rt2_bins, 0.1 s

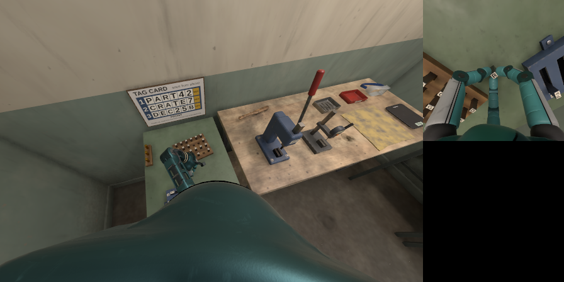R 382 163 39, -13 -10 -99, -75 66 3, 11, tips 0 -14 152, 12 7 153, -12 7 153. Base. Camera 99 9 844, 53 7 -84, 12 -99 0

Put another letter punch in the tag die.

0 128 128 128 128 128 128 255 128 128 128 128 128 128 128 128 128 128 128 128
